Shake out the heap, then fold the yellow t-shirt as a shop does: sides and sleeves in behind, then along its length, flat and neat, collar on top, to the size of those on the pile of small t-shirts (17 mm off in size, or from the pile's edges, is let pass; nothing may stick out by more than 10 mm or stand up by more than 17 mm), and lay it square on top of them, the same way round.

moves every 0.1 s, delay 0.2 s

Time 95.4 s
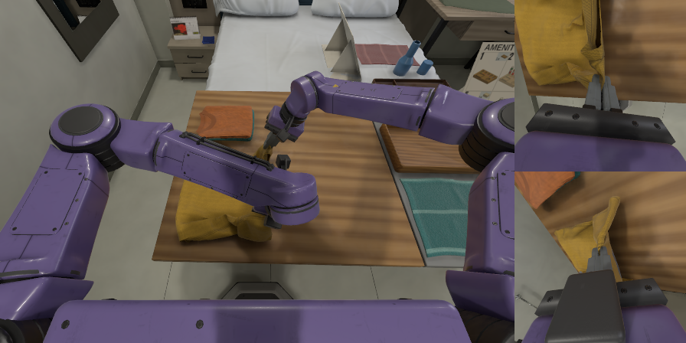C557 R510635357460591501590540482003e592562303 L509635305487595529596520479007e435571309 E500557

R528528499499500495500 L528527499500499497500
R529527499499499495500 L528527499
R529527499499500495500 L529527499499499497500
R529526499499500495500 L530526499
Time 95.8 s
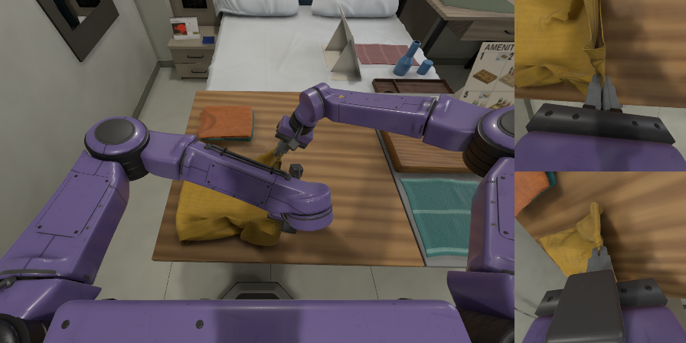C557 R519644357464593500592535482003e595565302 L518644304488595528596518480007e443577310 E500557

R530527499499500495500 L530526499499500497500
R530526499499499495500 L530526499
R530526499 L530525499500499498500
R530525499 L530524499
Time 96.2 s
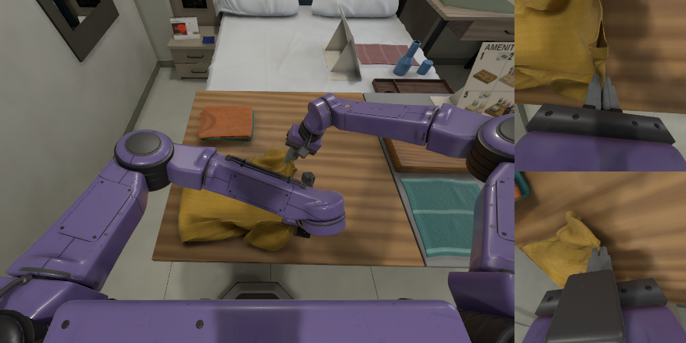C557 R528653357469595499594530481003e598568301 L528653304490596527597515481007e451584308 E500557

R531524499 L531523499
R531520499 L531520499500500499500
R530517499 L529516499
R526513499 L526513499
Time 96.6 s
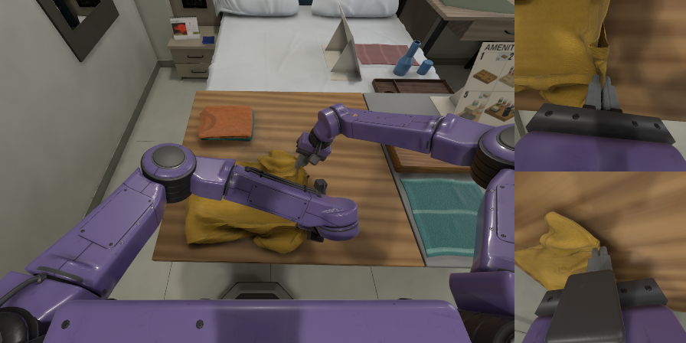C557 R538661356471596498594528482003e601571299 L537660304491596526597514481007e460590305 E500557

R522510499 L522510499
R518507500 L518507499
R514505500 L514504500
R509503500 L509502500
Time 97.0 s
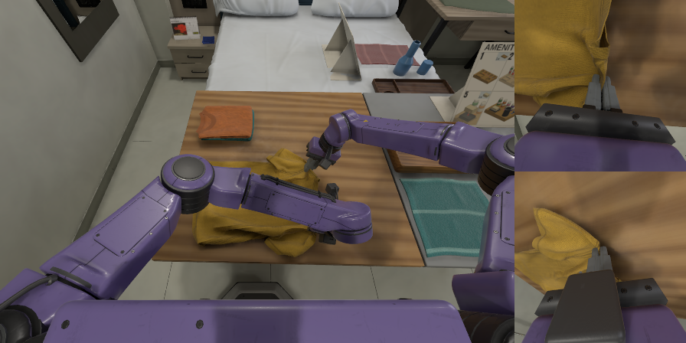C557 R546665356471596498594528482003e605573297 L545665304491596526597514481007e468593301 E500557

hold
hold
hold
hold
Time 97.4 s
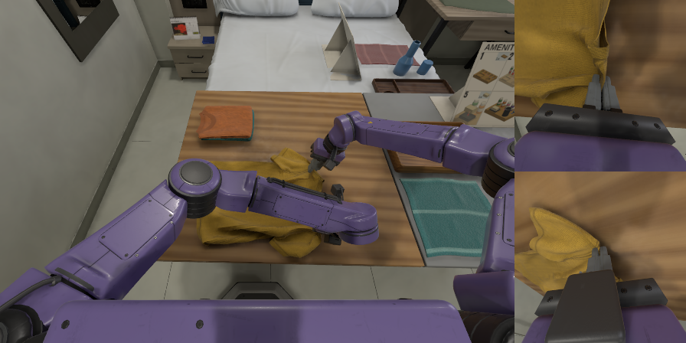C557 R549666356471596498594528482003e606574296 L548666304492596526597514481007e472594299 E500557

hold
R503500500500500500515 L501500500500500500511
R506500500500500500533 L502500500500500500529
R510500500 L504500500
R512499499499500500505 L504499500500500500504
R510494500 L504494499
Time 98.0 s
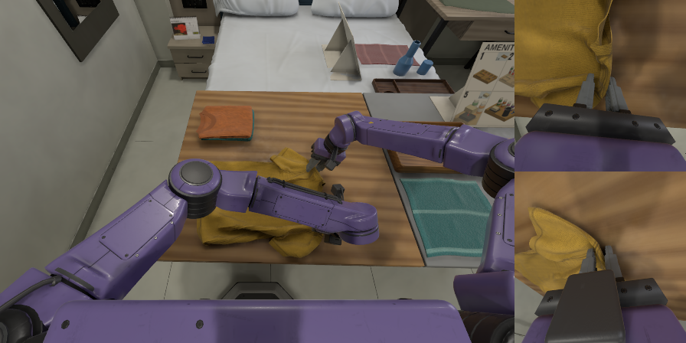C557 R550666356471596498594528482035e607574295 L549666304492596526597514481036e472594299 E500557

R506488500 L502488499
R502479500 L501479500
R500472500 L499473500
R500472500 L497473500
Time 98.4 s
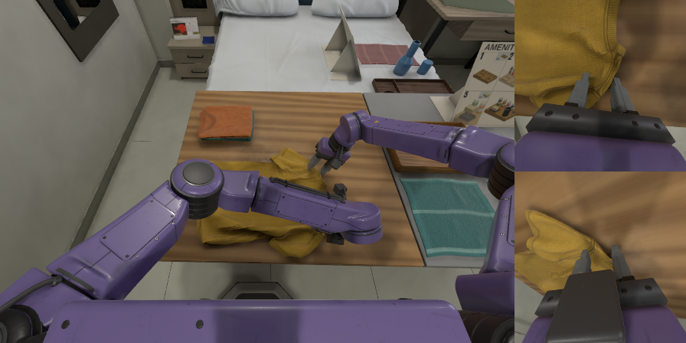C557 R553665356471596498594528482040e608573294 L550664304492596526597514481040e473593299 E500557

R501475500 L495476499
R503475500 L491476500
R504472500 L488474500
R506471500 L484471501
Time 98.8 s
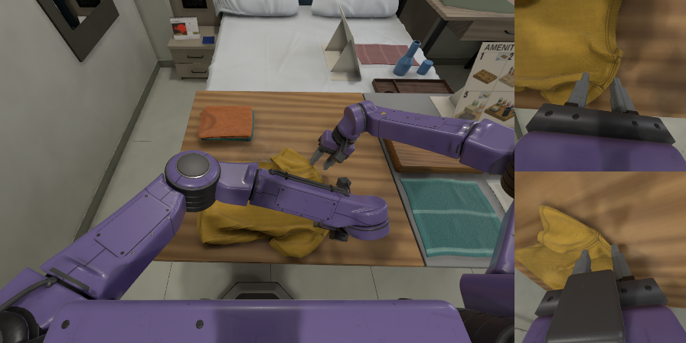C557 R553656356471596498594528482040e610569293 L549656304492596526597513481040e472589301 E500557

R507471500500502499500 L479471500500501500500
R507477500500507499500e506486492 L474476501499506501500
R508483500500513499500 L468483503499511502500
R508488500500517498500 L465488505498516503500
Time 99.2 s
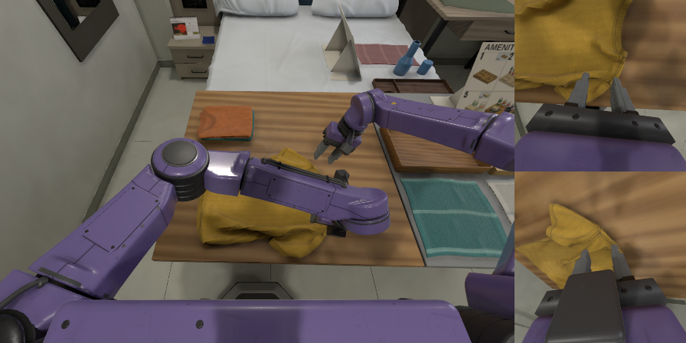C557 R555647356472596498594528481040e612565291 L545647304492596526597513481040e467583304 E500557

R509490500499519498503 L462490506498518504503
R509491500499520498500 L460491507498519504500
R509492500499520498500 L459492508498519504500
R509493500499520498500 L457493509498519504500
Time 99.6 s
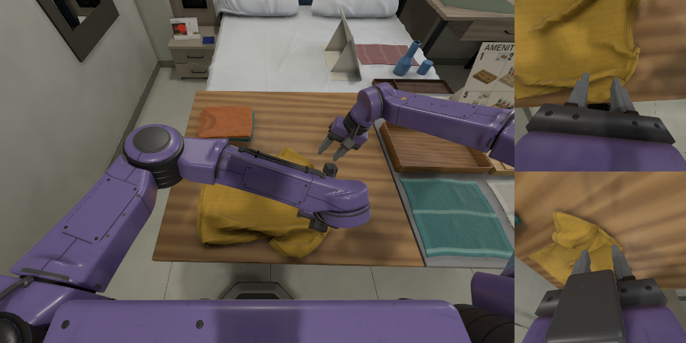C557 R558643356473596502591526467043e614562288 L534643305494596526593515467043e456579308 E500557

R509493500500520498500 L456493511498519504500
R509494500500520498500 L454494512498519503500
R509494500500520498503 L453494513498519503500e446493497
R508495500499520498500 L451495514498520504500
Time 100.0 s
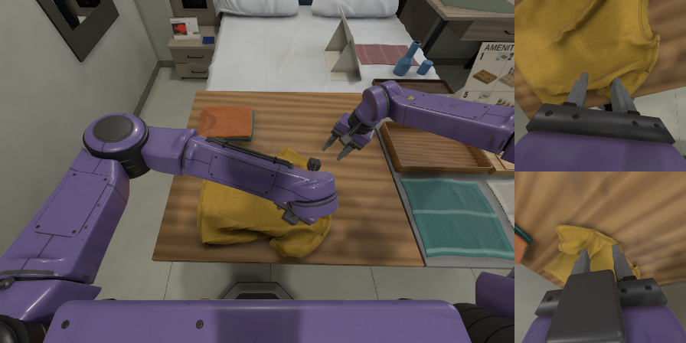C557 R561640356476597507581524447043e616560285 L521640308496597525583518447043e442575310 E500557

R508495500499520498500 L450496516498520504503
R508495500499520498500 L448496518498520504500
R508496499500520498500 L447496519498519504500
R509496499500520498500 L445496520498519504500
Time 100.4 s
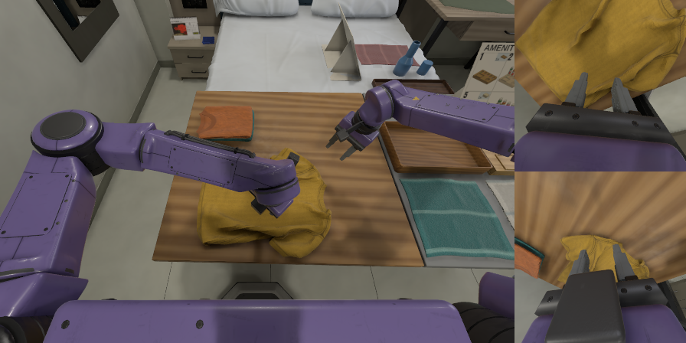C557 R563639356481597511568522430046e617559283 L506639312498597524569519430046e425573308 E500557

R508497498500520498500 L443497521498519503500
R508497499499520498500 L441498522498519503500
R507498499499521498503 L440497524498519503500
R507497499499521498500 L438498525498519504500
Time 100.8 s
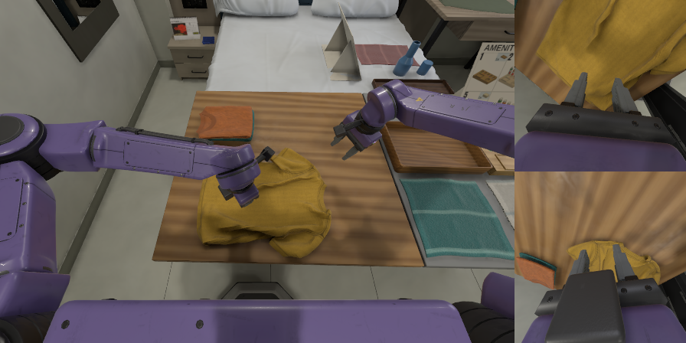C557 R566638356486598515551520417046e618558282 L488638319499597522551520417046e406569301 E500557

R507498498499520498500 L437498527499520504503
R507498498500520498500 L435499528499520504500e461500461
R507499498500519498500 L435499528498519504500
R506499498500518498500 L437499528498517503500
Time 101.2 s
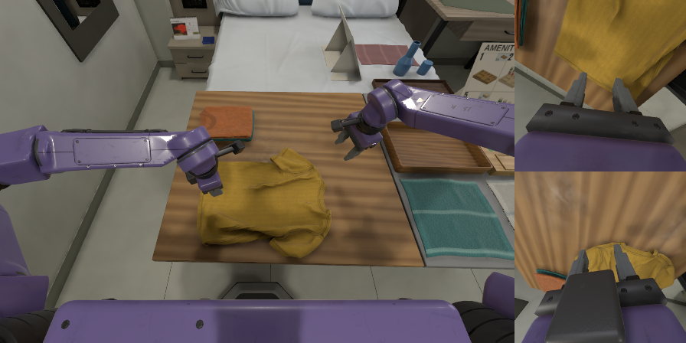C557 R569637356491598516531518407049e619557281 L469637327500598521532520407049e390567290 E500557

R505499498499517498500 L442499526498516503500
R504500498499514499500 L449500523499514503500
R503500498500512499500 L456499520499512502500
R503500498500509499500 L465500516499509502500
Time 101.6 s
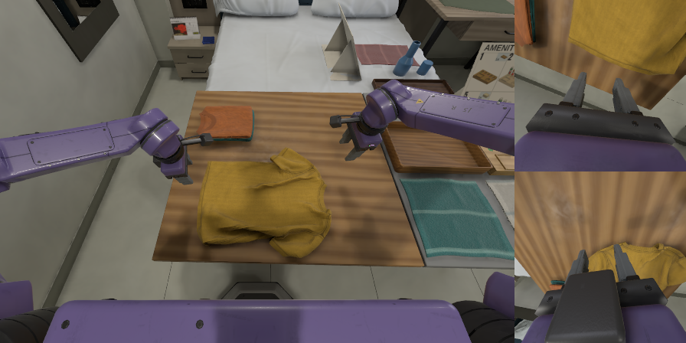C557 R571636355497598517512518402049e619556281 L449637336501598518512518402049e381567278 E500557

R502500499500507499500 L473500512500507501500
L483500507500504501500
L491500504
R500500500500501500500
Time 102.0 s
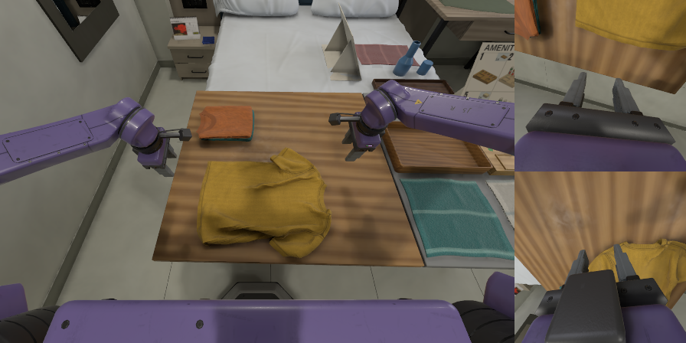C557 R571636355500598517500517402049e618555281 L436637341501598517500517402049e377567273 E500557

hold
hold
hold
R500497500 L500498500
R500491500e500491500 L500491500e500493500
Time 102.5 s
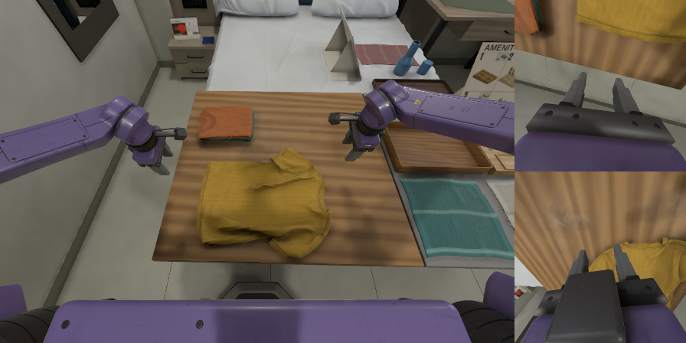C557 R571636355500598517498517402049e618555281 L434637342501598517498517402049e377567273 E500557

R500482500e500482500 L500482500e500484500
R500473499e500474500 L500473499e500476500
R500467499e500470499 L500467499e500471500
R500466499e500470499 L500466500e500470500
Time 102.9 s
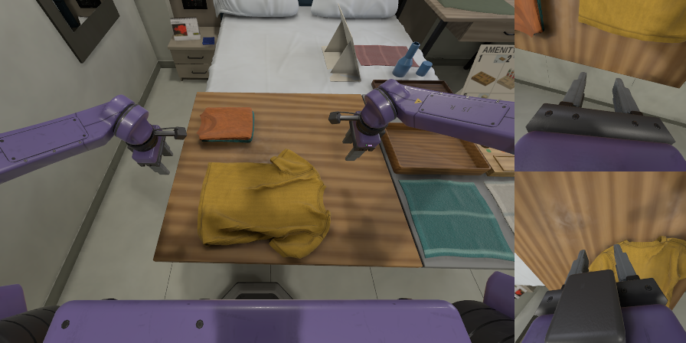C557 R572636355500598517498517402049e618556281 L434636342501598517499517402049e377569272 E500557

R500469500e500471499 L500468500e500471500
R500473500e500473500 L500474500e500473500
R500481500e499476502 L500481500e500476501
hold
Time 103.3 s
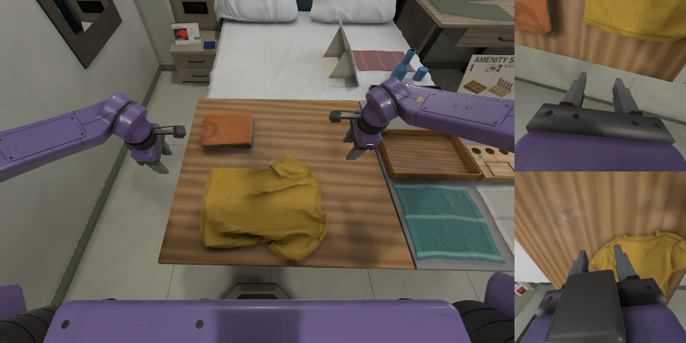C557 R571635355500598517498517402049e618555281 L434635342501598517499518402049e377568273 E500557

hold
hold
hold
R495499495500501500500 L504500496
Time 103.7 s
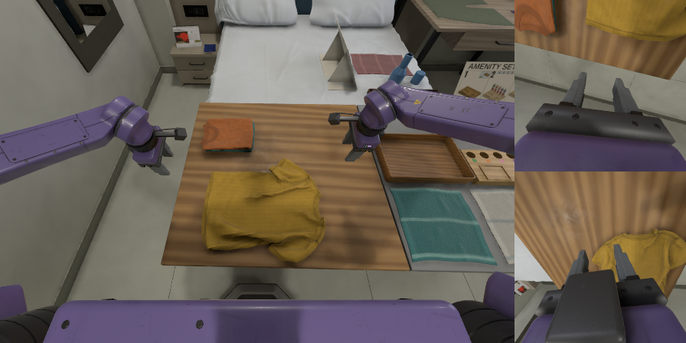C557 R571637355500598517498517402049e618555281 L434637342501598517499517402049e377568273 E500557

R490499488500502500500 L508501491501500500500
R481500479499503500500 L513503484
R474502471499504500500 L517505478502500500500
R466504463499505500500 L522508472502500500500
R460507457499506500497 L526511467503500500497
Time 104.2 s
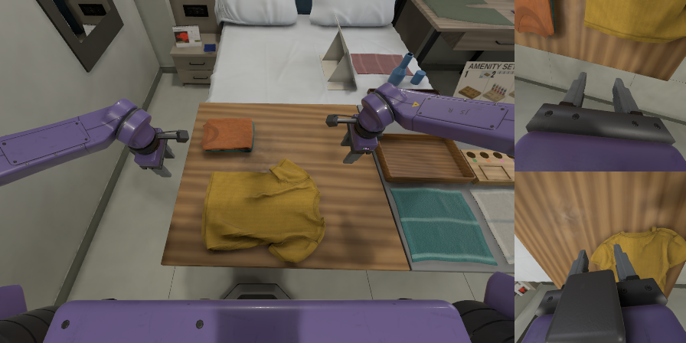C557 R569637352501599517497517402049e618554280 L436637340501598518498518402049e377568272 E500557

R457510453499507501497 L528514464503500500500
R457513452499507501500 L529516463503500500500
R458517452499507501500 L529518464503500500500
R459519453498507500500 L528520465503500500500
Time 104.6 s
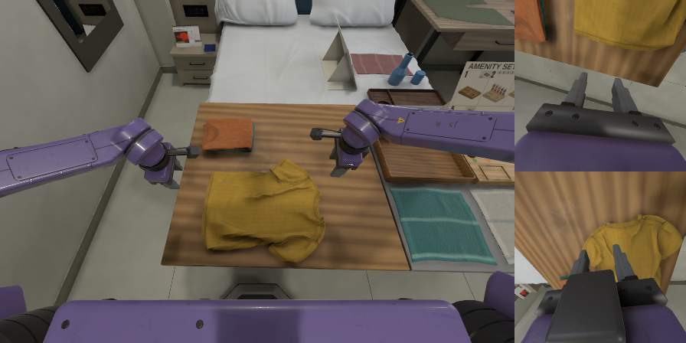C557 R557638339502599516491516402046e617553281 L444640331500598521499521402046e376569272 E500557

R461521455498508500500 L527522466503501500500
R462523456498508501500 L526523467503501500497
R464525458499508501500 L524524468503500500500e510514517
R466526458499507501497 L523525469503500500500
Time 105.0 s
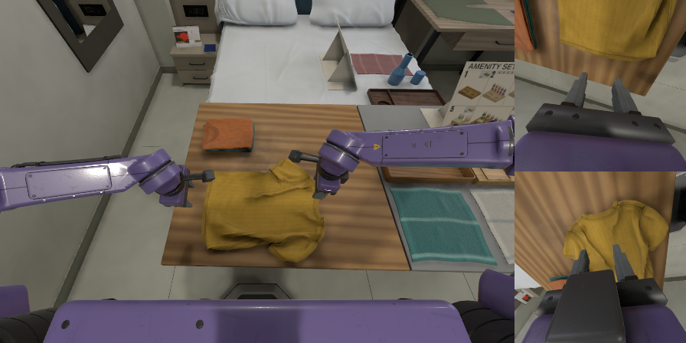C557 R544644324503599515483515403046e612553287 L453646320500597524498524403046e378571275 E500557

R468528460499507501500 L522526469503500499500
R469529461499507501500 L522527471503500499500
R470531462499508501500 L521527471503500499500
R471531463499508501500 L520528472503500500500
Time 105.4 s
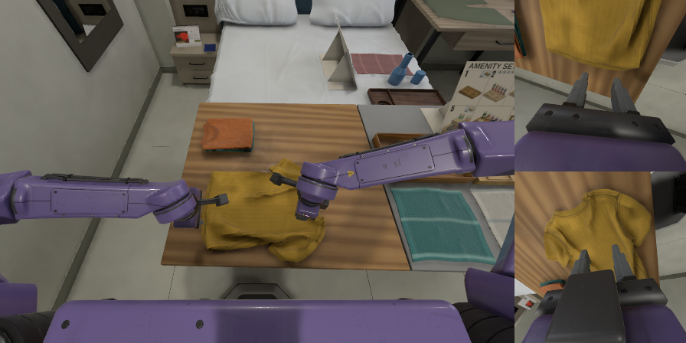C557 R533652311504599513474514404043e604557295 L460654310500596528498528404043e382574281 E500557

R473533464499506501500e466532521 L518530473
R476535466499504501500 L517532475
R480536471 L514532478
R484534476 L512529482
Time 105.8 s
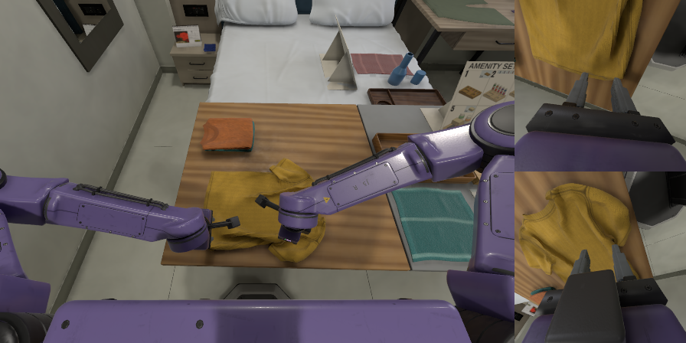C557 R524662299505599512466513407043e592564303 L467663301500595531498531405043e389580288 E500557

R488529482500501500500 L509524486e514521506
R491523487 L506518490
R495515492 L503511493
hold
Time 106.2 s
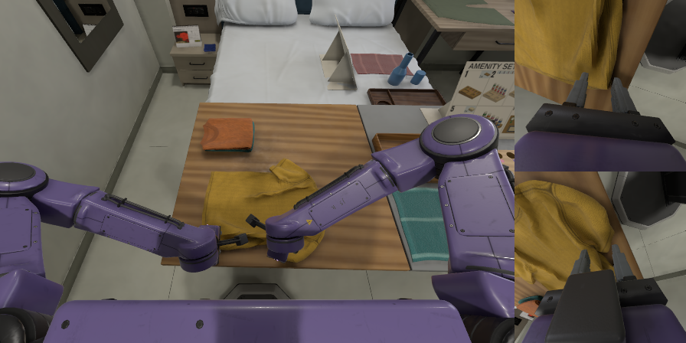C557 R518673291504599511465512407043e583575307 L471673294500595531498531405043e395588293 E500557

R499502498
hold
hold
hold
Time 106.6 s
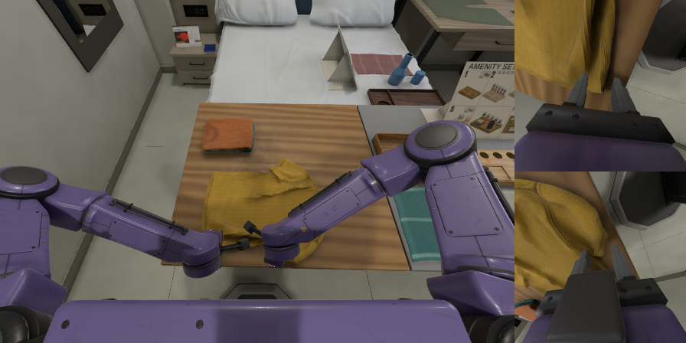C557 R517677289505599511464512407043e580578308 L471676293500595531498531405043e396590293 E500557

R500502500 L500503500
R500505500 L500505500
R500509500 L500509500
R500511500 L500511500
R500513499 L500513500
R500513499 L500513500
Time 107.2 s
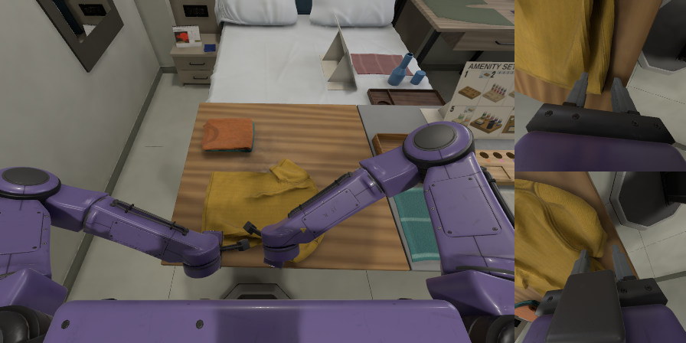C557 R516679289505599511464512407043e580579308 L471677293500595531498531405043e397591293 E500557

R500514499 L500513500
R500513499 L500513500
R500511499 L500512500
R500509499 L500510500
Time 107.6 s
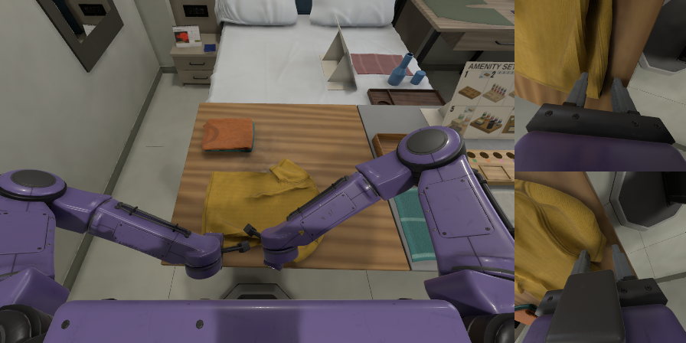C557 R516683288505599511464512407043e579582308 L471682293500595531498531405043e398593293 E500557

hold
R501504500
hold
hold
